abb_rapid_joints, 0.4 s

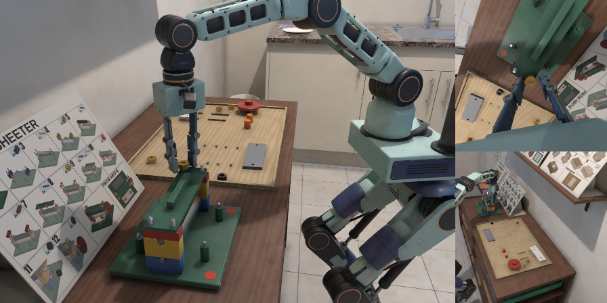R joints -15 48 12 52 -9 80 84, 632 227 144, 1 0 -100, 86 51 1, 37. Torso joints 241. Base. Camera 607 1027 548, -9 -90 -44, -99 10 -1
MoveAbsJ [-15.5,48.3,11.6,52.2,-8.9,79.8,84.0], vmax, fine, tool0;
g_MoveTo 37.0;
Set_torso [240.5];
Set_base [0.0,0.0,0.0];

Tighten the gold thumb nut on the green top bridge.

MoveAbsJ [-10.5,49.3,22.5,52.3,-16.9,80.6,36.4], vmax, fine, tool0;
Set_base [0.0,-0.1,0.0];
